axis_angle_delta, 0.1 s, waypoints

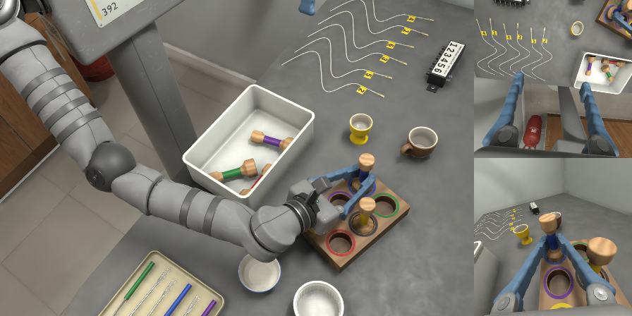R 659 105 79, 10 96 -27, 99 -11 1, 16. L 404 280 308, 0 0 -100, 15 -99 0, 124. Camera 898 -313 860, -49 29 -82, 67 73 -14

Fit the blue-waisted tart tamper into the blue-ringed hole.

right position: 0.0 0.0 -1.7; rotation: 0.27 0.85 -0.45 0.9; gripper: 0.0
left position: 0.0 0.0 0.0
